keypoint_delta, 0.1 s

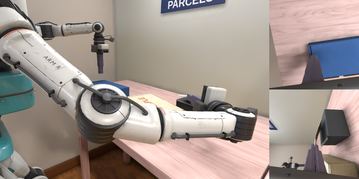R 214 196 596, -7 9 99, -12 99 -9, 0. L -211 173 1035, 0 100 0, 67 0 -74, 0. Base. Camera 1110, 0 27 96, 100 -1 0

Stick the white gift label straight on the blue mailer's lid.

R500501500500499500500499500 L500500500 B500500500
